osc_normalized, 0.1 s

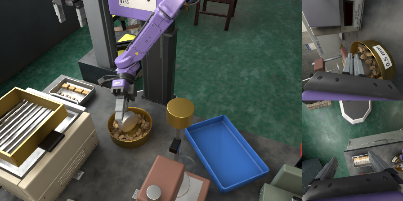R 429 -132 247, 0 0 -100, 0 100 0, 94. L 672 207 70, 85 29 -44, -49 13 -86, 7. Camera 1101 538 668, -64 -32 -70, -42 91 -3

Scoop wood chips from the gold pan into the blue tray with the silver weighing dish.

[0.000, 0.000, 0.000, 0.000, 0.000, 0.000, -1.00, 0.017, -0.004, -0.010, 0.023, 0.128, -0.014, 1.00]
